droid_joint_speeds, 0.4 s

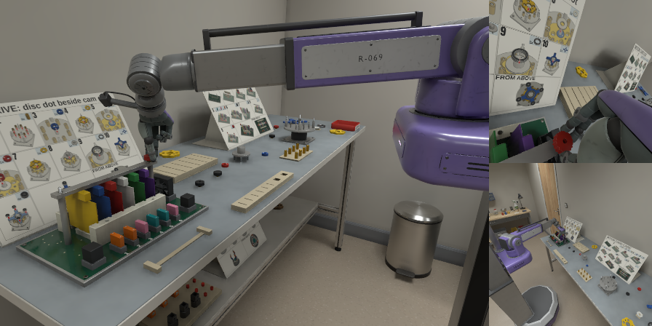R joints -19 84 156 -37 -81 88, 712 112 140, 1 0 -100, 43 -90 0, 15, tips 8 30 121, 24 62 123, 7 59 122, -8 28 67, -17 31 58. Torso joints 704. Base. Camera 236 813 394, 30 -90 -32, -95 -32 2

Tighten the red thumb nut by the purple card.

[0.00, 0.00, -0.014, 0.00, 0.09, -0.09, 0.98, -0.027, -0.055, 0.032, 0.004, 0.030, 0.011, 0.003, 0.028, 0.016, 0.000, 0.000, -0.001, 0.000, 0.000, 0.000, 0.000, 0.000, 0.000, 0.000]
